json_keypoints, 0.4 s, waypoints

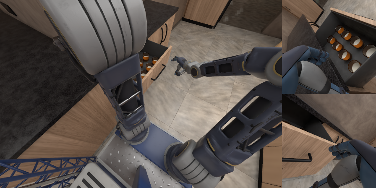R 677 134 179, 16 36 -92, 68 63 36, 81, tips 13 -10 103, 18 89 104, 3 90 105, -11 90 102. L 405 427 283, 0 0 -100, -100 0 0, 81, tips 13 10 103, 18 -89 104, 3 -89 105, -11 -90 102. Camera 118 38 689, 42 28 -86, 55 -83 0
{"right": {"points": [658.0, 90.7, 289.7, 642.5, 102.2, 161.0, 711.2, 165.9, 197.7], "thumb": [12.5, -10.4, 103.3], "index": [17.7, 89.0, 104.3], "middle": [3.3, 89.6, 105.3], "ring": [-10.5, 89.9, 102.2]}, "left": {"points": [405.5, 427.4, 402.9, 355.0, 427.3, 283.0, 455.6, 427.3, 282.8], "thumb": [12.6, 10.3, 103.3], "index": [17.8, -89.0, 104.3], "middle": [3.4, -89.5, 105.3], "ring": [-10.6, -90.1, 102.1]}}

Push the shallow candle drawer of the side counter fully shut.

{"right": {"points": [650.7, 93.7, 208.6, 657.7, 131.8, 84.4, 699.4, 197.9, 147.7], "ring": [-10.6, 89.9, 102.2]}, "left": {"points": [405.5, 427.3, 402.8, 355.1, 427.3, 282.9, 455.7, 427.3, 282.7]}}
